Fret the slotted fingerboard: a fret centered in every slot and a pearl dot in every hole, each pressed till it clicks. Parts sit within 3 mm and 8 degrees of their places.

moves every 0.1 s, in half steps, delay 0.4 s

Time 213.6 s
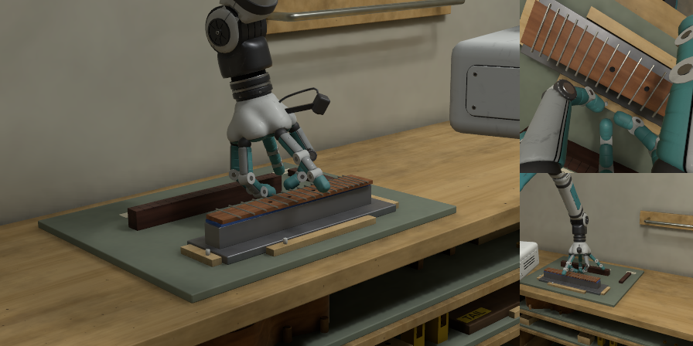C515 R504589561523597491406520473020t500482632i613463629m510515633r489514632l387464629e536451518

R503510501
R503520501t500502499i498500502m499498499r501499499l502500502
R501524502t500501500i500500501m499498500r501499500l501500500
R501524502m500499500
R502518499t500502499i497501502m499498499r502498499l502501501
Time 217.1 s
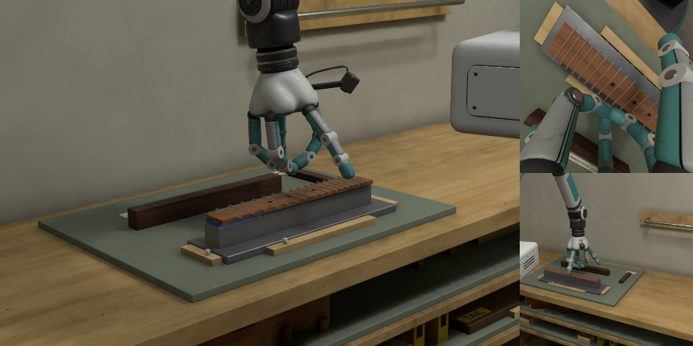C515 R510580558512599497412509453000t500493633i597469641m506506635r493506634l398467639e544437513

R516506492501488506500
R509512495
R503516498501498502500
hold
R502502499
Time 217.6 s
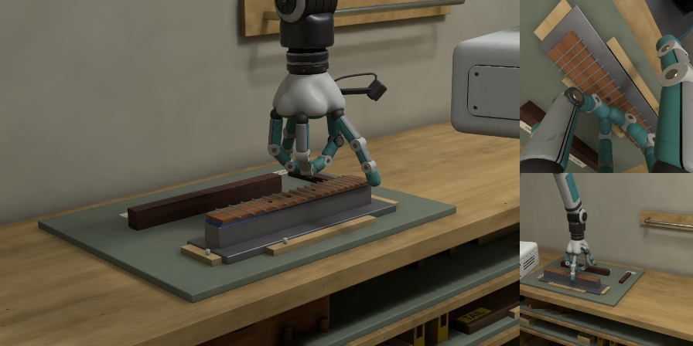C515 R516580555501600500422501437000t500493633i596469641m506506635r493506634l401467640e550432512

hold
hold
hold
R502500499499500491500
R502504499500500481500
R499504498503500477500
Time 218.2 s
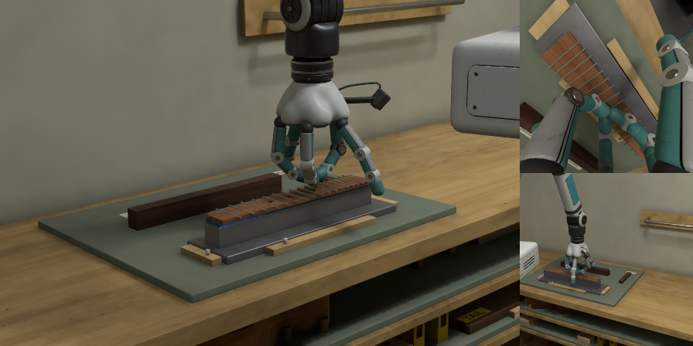C515 R516583555500600501424501436000t500493633i596469641m506506635r493506634l401468641e549433513

R501504497502500480500
R502502499502500487500
hold
hold
hold
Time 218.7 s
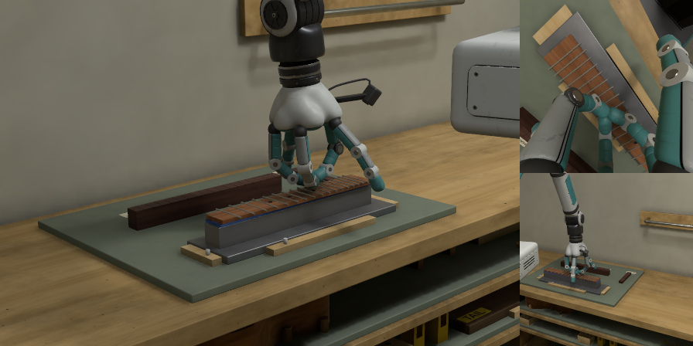C515 R517584554511599501424509436000t500493633i596469641m506506635r493506634l401468641e546435513

hold
R502502499i501500500l495499496
R502506499t500502498m497497497r503498498l496499497
Rt500501499m499499499r501499499l498500499
R503502501t500499500i499500500m500500499r500501500l500499500
Rm500501499r500501500
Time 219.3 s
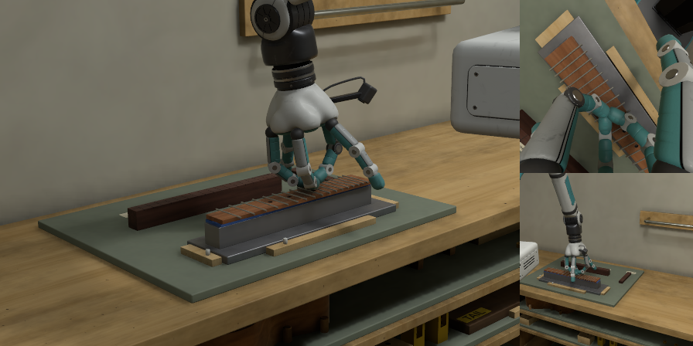C515 R517584554517599502425514436000t500493633i596469641m506506635r493506634l401468641e544437513

Rt500499500m501502500r500501500
Rt500498500m501502500r499501500
Rt500496500m502503500r498503500
Rt500493500i506498496m503506499r497506499l495499496
Rt500491500i510497494m504507498r496507499l491498493
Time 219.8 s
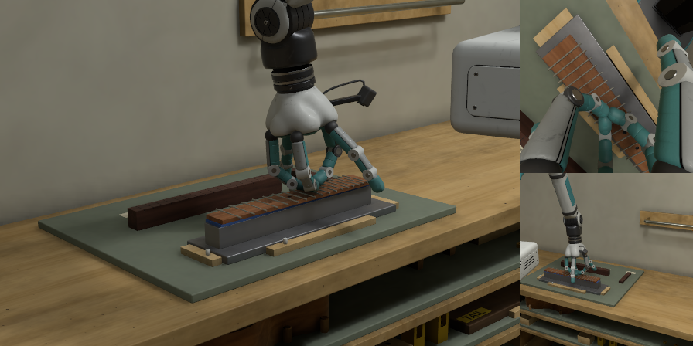C515 R517585554517599502425514436002t500492633i596469641m506506635r493507634l401467641e543437513

Ri510497493r498505499
Ri509497493
Rt500499500i508498494m500502500l490497491
R502498499i506498495
R502494499i504499497
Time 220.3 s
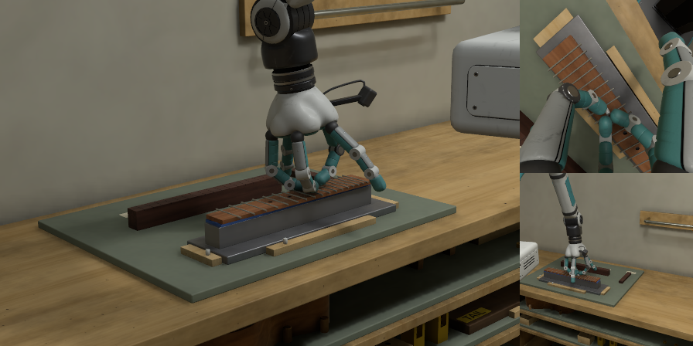C515 R517585554517599502425514436013t500486633i600467639m509511633r490512633l400467640e543437513

R502488499
R504480500499500510500i502499498
R504478500499500517500
R504484500498500513500l498499498
hold
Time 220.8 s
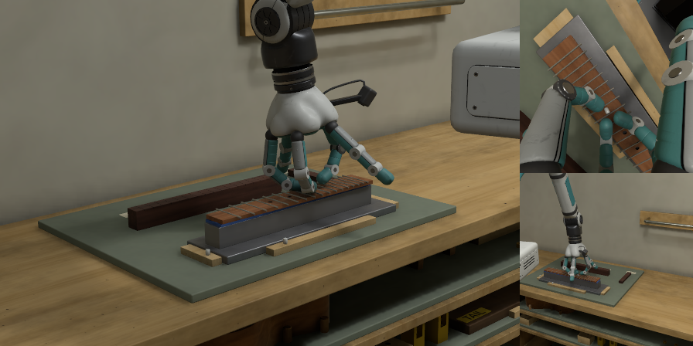C515 R517585554517599502425514436020t500482633i611464631m510515633r489514633l392465634e544437513

R500498500
hold
Rl495499495
hold
hold
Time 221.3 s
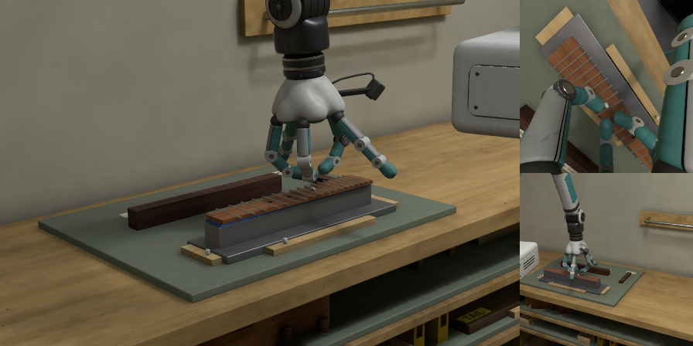C515 R517581554509600501424507436020t500482633i613463629m510515633r489514633l392465633e548433512

R502498499
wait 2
R501508497499500510500t500501499m500499499r501499499
R498516497500500519500t500502499i498501502m499498499l498499498
R502518499499500514500t500501500i499500500m500499500r501500500l496498496
R503514501t500501499i498501502m499499499r501499499l498499498
R502510499t500501499i497501503m499499499l499500499
R501506497i494502505l501500500
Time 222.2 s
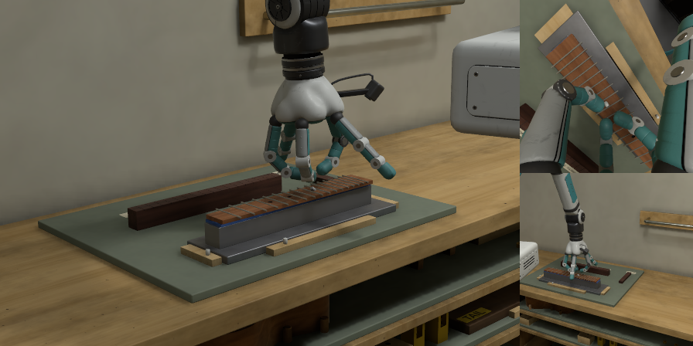C515 R516582554506600500424505435020t500482633i613463629m510515633r489514632l392465633e548433512

Rt500501500i495502504l501500500
Ri497501502
R503498501t500500501i506498494m500500501r500500501l492498493
Rt500503501m498497501r502497501
Rt500504501i506498495
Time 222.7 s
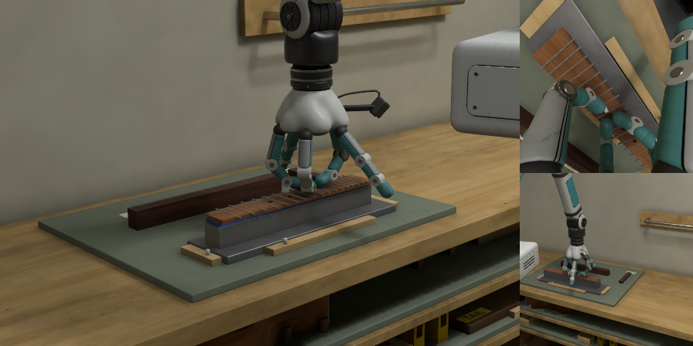C515 R516586554500600500424500435016t500484631i609464632m509513631r491513631l394465635e548435514

Rm498496501r502496501
Rt500505500m497496500r503496500
Rt500505500m497496500r503496500l497499497
Rt500505500m497496500r504496500
Rt500505500m496495500r504495500
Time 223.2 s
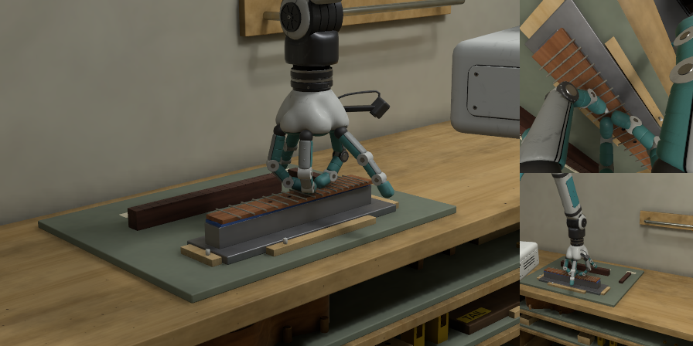C515 R516586554500600500424500435012t500486632i612464630m508511632r492511632l391465633e548435514

Rt500501499m496496500r504496500
R502498499t500502497i498501502m497499497r502499497l499499499
R503498501i495502505l501500500
Ri494502505l502500501
R504498502t500503498i494502505m499500499r502499498l502501502
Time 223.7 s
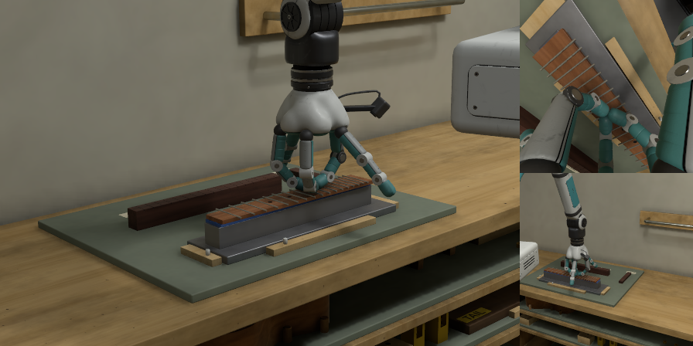C515 R516586554500600500424500435002t500492634i613463629m507506634r494507634l390464632e548435514

Rt500503499i497501503m498499499l506502505
Rt500502499i498500501l504501503
Rt500500499i501500500m499499500r500499500l501500500
Rt500499500i502500499m500500499r500500499l497499497
Rt500498500m501500500r499501500
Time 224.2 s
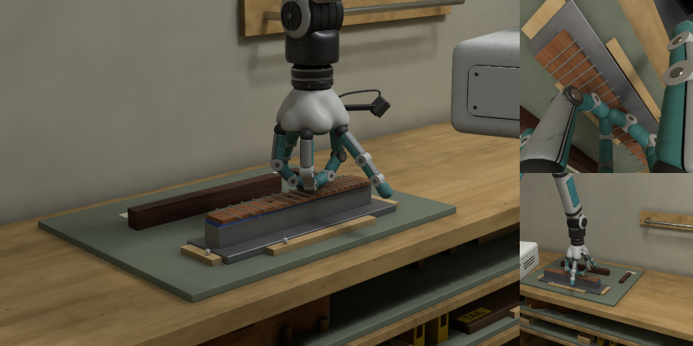C515 R516586554500600500424500435001t500492632i607465634m506506632r494507633l391464633e549435514

Rm501501499
Rt500496500i502499498m502503500r498503500l497499498
Rt500493500i504498497m503506500r497506500l496499497
Rt500492500m504507500r497507499l496499497
Ri504498496
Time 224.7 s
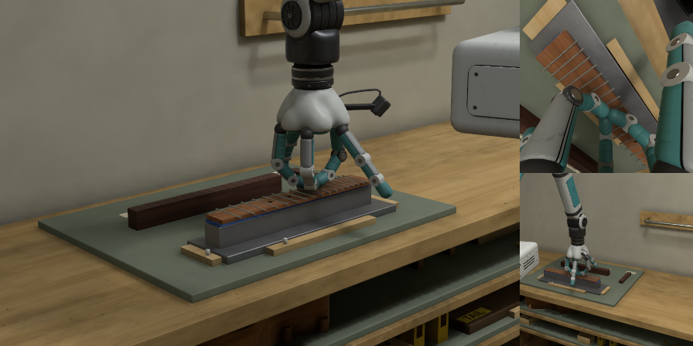C515 R516585554500600500424500435001t500492632i608465634m506506633r494507633l393465634e549435514

Rr498503500
hold
R503494498
R503488498
R502480499l500500499
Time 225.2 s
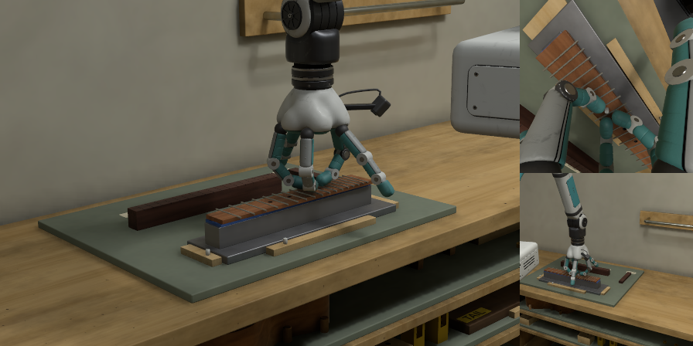C515 R516585555500600500424500435017t500483632i611464631m510513632r490513632l388463630e549435514

R502478499
R502484499l499500499
hold
hold
hold
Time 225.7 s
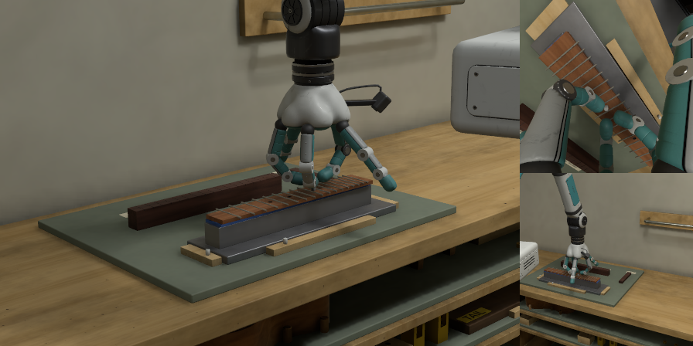C515 R517583554500600500424500435020t500482632i612463630m511514632r489514632l388463630e550433513

hold
R496498493
R488500488
R484508486
R486516485
R492512491
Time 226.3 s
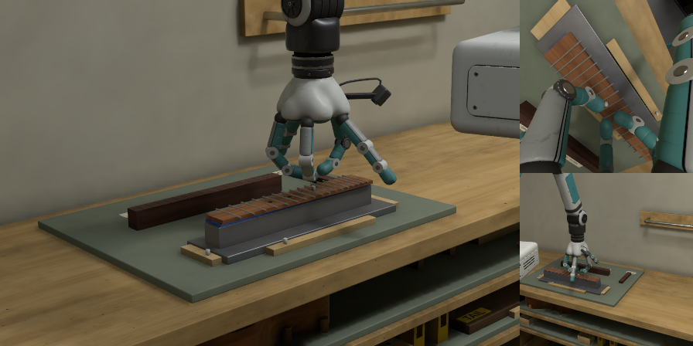C515 R517582554500600500424500435020t500482632i612463630m511514632r489514632l387463629e550432512

R498508497
R502516499
R503526501
R503526501
R502520499t500497505
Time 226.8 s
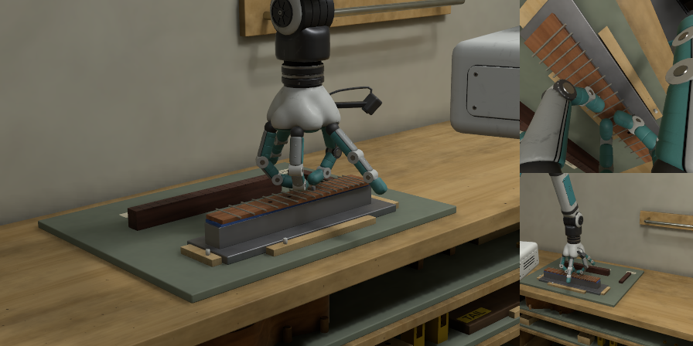C515 R513584551500600500424500435020t500482632i612463630m511514632r489514632l387463629e547434512

R501500497t500495507
R501480497m499501501
R502470499t500494507
R502470499t500497503
R503482498t500501499
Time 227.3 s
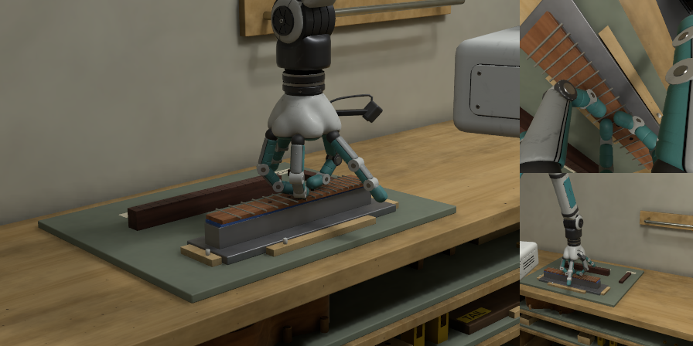C515 R513587552500600501424500435017t500486627i612463630m511514632r489514632l387463629e546436513

hold
R503498501
Rt500501499
hold
hold
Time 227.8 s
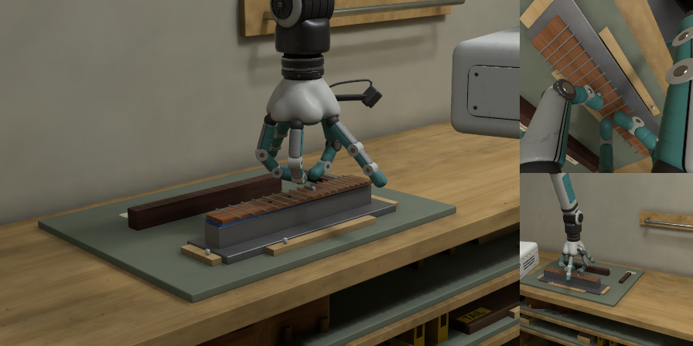C515 R513581551500600500424500435022t500480635i612463630m510515633r489514632l387463629e548432511

R497490480502494499500
R490484461502488499500
R484486444503484498500
R480492433505480497500
R478496426506478499500
R480498430504480500500
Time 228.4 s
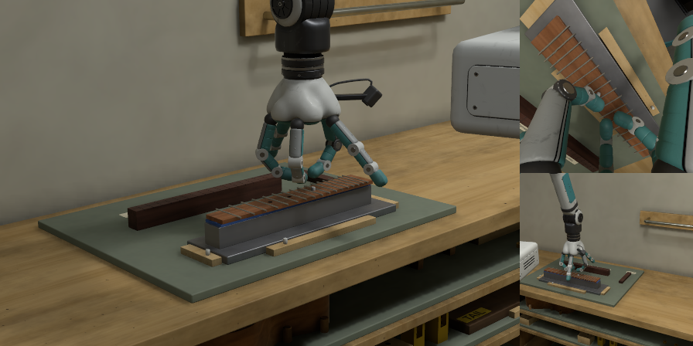C515 R513581550500600500425500434020t500482633i612463630m510515633r489514632l387463629e548431510

R485500441503482498500
R489506455503486498500
R494526475
R500544493
R501544502
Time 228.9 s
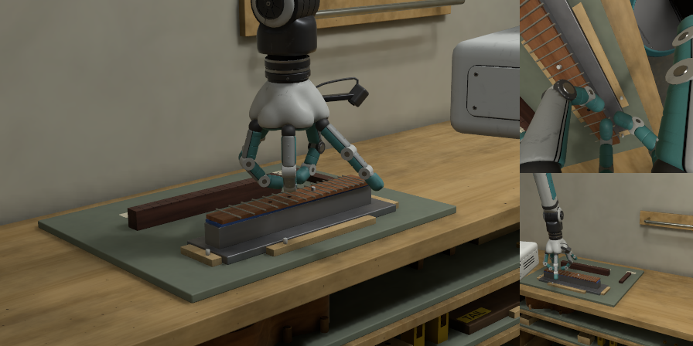C515 R507579533502600505438505422020t500482633i612463630m510515633r489514632l387463629e544427499

R503534501
R504518500
hold
R503498501
hold
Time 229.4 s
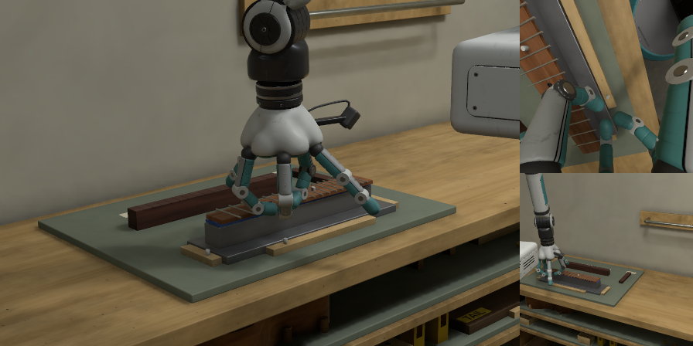C515 R505587527503600507443507418020t500482633i612463630m510515633r489514632l387463629e538431499

hold
hold
hold
R501498502
hold
hold
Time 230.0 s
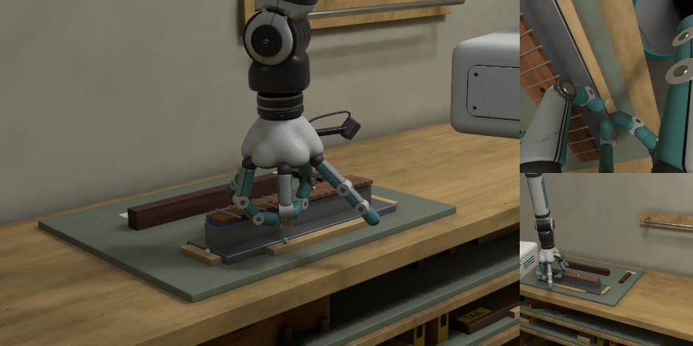C515 R505589527502600507443507418020t500482633i612463630m510515633r489514632l387463629e537433500

hold
R503510501
R503522501t500503498i499501501m499498499r501499499l502500502
R503528501t500502500i500500499m500499500r501499500l501500500
R503526498t500501500i500500499
R502516499t500502499i498500502m499498499r502498499l502501502
R503508501t500504498i496501503m498497498r502497498l504501503
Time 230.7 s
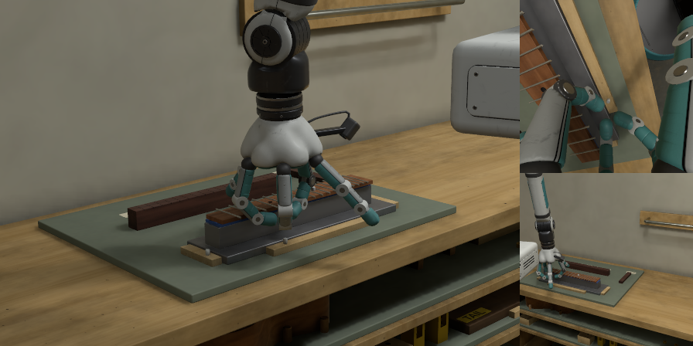C515 R505590527502600507443507418020t500482633i612463630m510515633r489514632l387463629e536434500

R503504501i494502505r502497498l505502504
Ri494502505m498497499l506502505
Rt500498502i505499496m500501502r499501502l492498493
Rt500499502m500501502r499500502
Rt500503502m499498502r501498502
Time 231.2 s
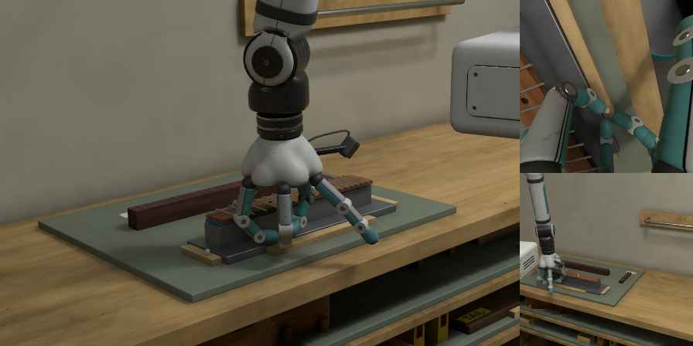C515 R505596527502600507443507418015t500485631i611464631m509513632r491513632l392465633e533438502

Rm498496501r502496501
Rt500505500m497496500r503496500
Rt500505500m497495500r503495500
Rt500505500m496495500r504495500
R503496501t500501500m497496500r504495501
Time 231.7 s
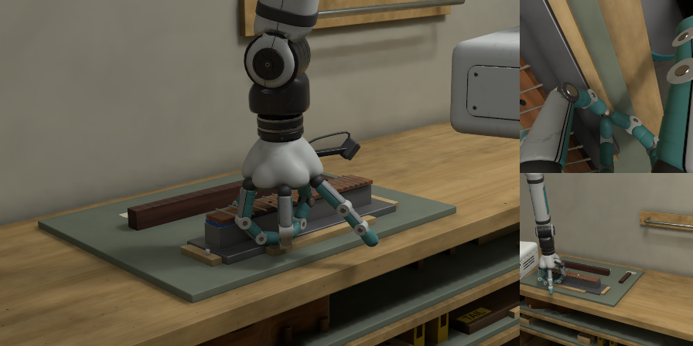C515 R505596527502600507443507418012t500487632i612464630m508512633r492512633l389464631e533438502

R503494501t500501498m497499497r502499497l499499499
R503492501t500503496i497501503m496498495r503498495l501500501
R503482501t500505496i494502505l504501504
R503472501t500503499m498498498r502498498l505502505
R502460499t500503499i494502505r503498498l505502504
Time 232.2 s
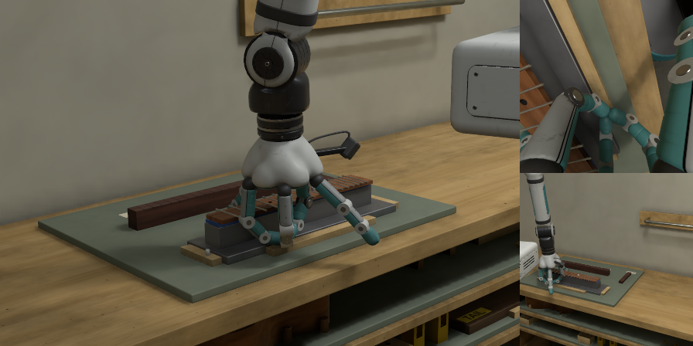C515 R505596527502600507443507418002t500492634i613464629m507507635r494507635l388464630e533438502

R503452501i494502505m497497498l504501503
R501448506498502501500i494502505r503497497l503501502
R498450513498504501500i494502504
R495464519497508499500t500503498
R495478522496512500500i497501502
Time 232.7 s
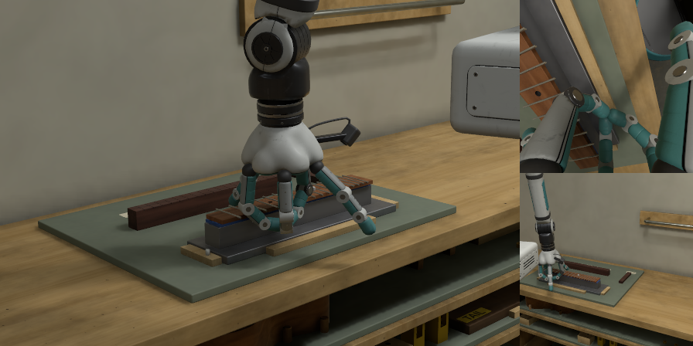C515 R505590527502600507443507418001t500493633i607466634m506507633r494507634l393465634e536434500

R495490526497514502500i497501502
R494496529497514502500
R494500529497514502500
R493500528497514502500
R493500528497514502500
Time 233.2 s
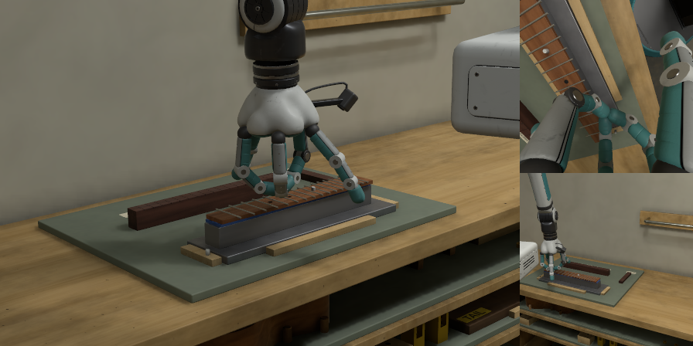C515 R504580530502600505438505422001t500493633i600468640m506507633r493507634l400468640e542428498

R494500525497514502500
R497504518498510501500
R499506514498506501500
R500512507
R501516502501502502500
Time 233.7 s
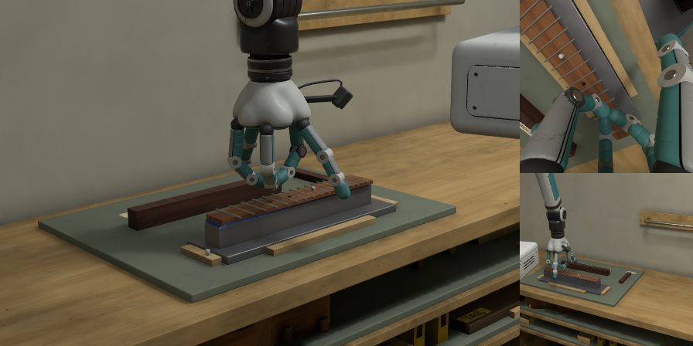C515 R501580538501600501428501431001t500493633i597469641m506507633r493507634l400468640e542430503

hold
R503502501500500500500
hold
hold
R502504499
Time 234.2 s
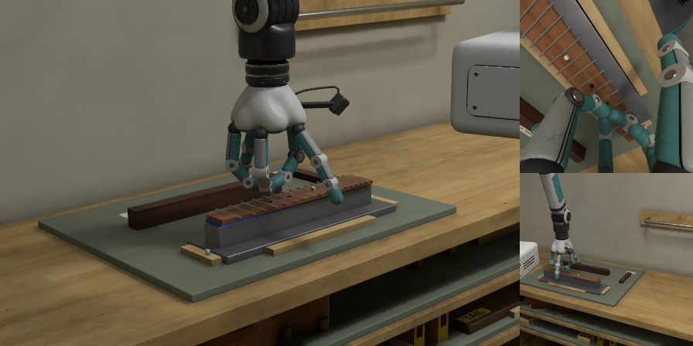C515 R500583541500600500424500435001t500493633i597469641m506507633r493507634l400468640e541433505

R502510499t500502498i501500499r503498497
R502510499i502499499m497498498l494498496
R504508500t500501498m498498498r503499498l496499497
R504504500t500501500i500499500m499499500r501499500l499500499
Rt500500501i498501501m500501500r500501500l501500501
